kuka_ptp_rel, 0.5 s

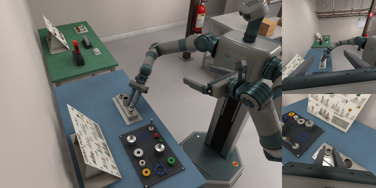R joints 8 64 -17 124 -135 61 30, 578 -406 100, 64 13 -76, 21 -98 1, 30. L joints 74 24 -24 95 -60 88 -20, 547 36 577, -24 -92 -31, -97 22 9, 128. Torso joints 799. Base. Camera 1185 405 1076, -50 -57 -65, -75 66 -1

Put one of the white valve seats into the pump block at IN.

R: PTP_REL {A1 -1.35, A2 -1.25, A3 -0.58, A4 -1.27, A5 -1.84, A6 -1.57, A7 -0.57}
R: GRIP(20.5)
